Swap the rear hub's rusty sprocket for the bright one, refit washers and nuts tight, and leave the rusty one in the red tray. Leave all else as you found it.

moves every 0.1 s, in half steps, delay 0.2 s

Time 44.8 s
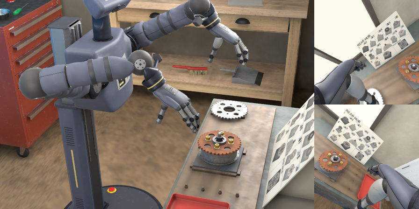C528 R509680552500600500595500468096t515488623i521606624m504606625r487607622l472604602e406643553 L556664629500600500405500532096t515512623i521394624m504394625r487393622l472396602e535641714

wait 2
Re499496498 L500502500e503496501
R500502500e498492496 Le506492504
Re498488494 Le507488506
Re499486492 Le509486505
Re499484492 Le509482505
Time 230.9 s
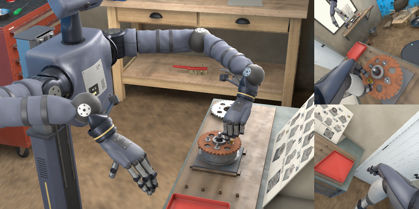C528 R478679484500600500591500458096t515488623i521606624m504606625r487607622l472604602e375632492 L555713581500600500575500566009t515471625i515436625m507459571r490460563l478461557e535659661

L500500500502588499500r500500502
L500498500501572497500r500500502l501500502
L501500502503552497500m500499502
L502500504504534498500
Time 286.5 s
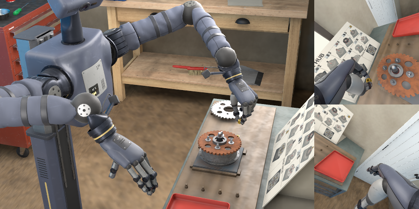C528 R478679484500600500591500458096t515488623i521606624m504606625r487607622l472604602e375632492 L568706600501600500441500581002t515465624i516443625m506455563r490458556l478458551e528638694

L535580552500478500500
L525580539499480498500
L515576526501484497500e506530498
L508562514502490499500e507524491
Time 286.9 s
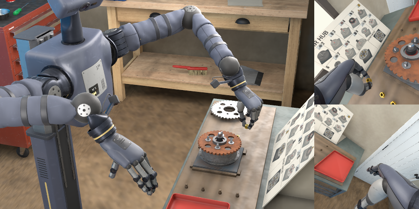C528 R478679484500600500591500458096t515488623i521606624m504606625r487607622l472604602e375632492 L575723612500600500428500570002t515465624i516443625m506455563r490458556l478458551e528646698

L503544503500496500500e505516491
L502526499
L500514500
hold
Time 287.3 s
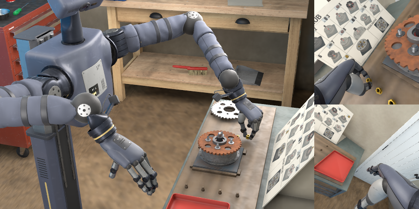C528 R478680484500600500591500458096t515488623i521606624m504606625r487607622l472604602e375633492 L576733613500600501425500566002t515465624i516443625m506455563r490458556l478458551e529650697

hold
hold
L500502500
Lt500493498i501507498
Lt500499500i500499500
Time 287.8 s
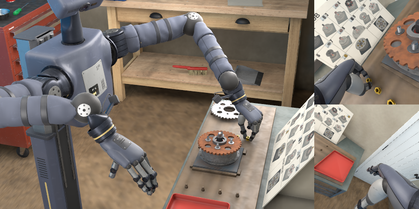C528 R478679484500600500591500458096t515488623i521606624m504606625r487607622l472604602e375632492 L576734613501600500425500567002t515466624i516443625m506455563r490458556l478458551e529651697

Lt500501500i500498500
Lt500502500i499497500
L500498500500498500500t500504500i499496500
L500494500t500506500i499493500m500500502r500501502l500501501
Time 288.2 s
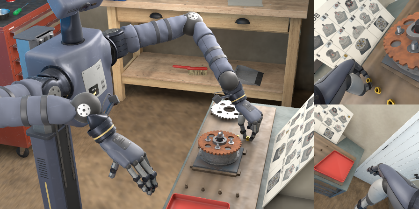C528 R478679484500600500591500458096t515488623i521606624m504606625r487607622l472604602e375632492 L576734613501600500425500567004t515467624i516441625m506455563r490458556l478458551e529651697

L500478500500500500500i499493500m500499504r500503503l500500503
L499458498500502500500t500501500i500496500m500500505r500501506l500501504
L499440498i500499500m500502508r500501504
L498428501t500499500m500502506r500500503l501502504
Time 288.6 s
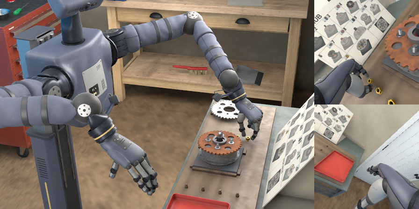C528 R478679484500600500591500458096t515488623i521606624m504606625r487607622l472604602e375633492 L576729613501600500425500566014t515473624i515434625m507455566r490460559l478459554e529649698

L500432500r500500502e491470510
L500450500m500500502r500500502l501501503e493474505
L500472500m500500502r500500502
Lr500500502l500500502
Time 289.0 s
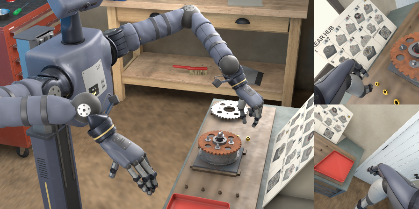C528 R478679484500600500591500458096t515488623i521606624m504606625r487607622l472604602e375632492 L576715613501600500425500566011t515472624i515434625m507457572r490460563l479461558e527643700

Lr500500502
hold
hold
hold
hold
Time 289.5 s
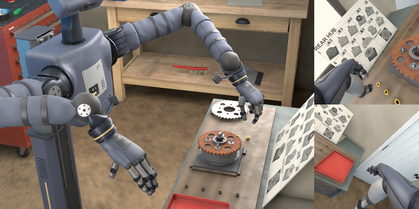C528 R478679484500600500591500458096t515488623i521606624m504606625r487607622l472604602e375632492 L576714613501600501425500566011t515472624i515434625m507457574r490460566l478461560e527642700

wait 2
Lt500501500i500498500
Lt500510502i499489502
Lt500524502i499474502
Lt500534500i500467499
Lt500531497i501472496
hold
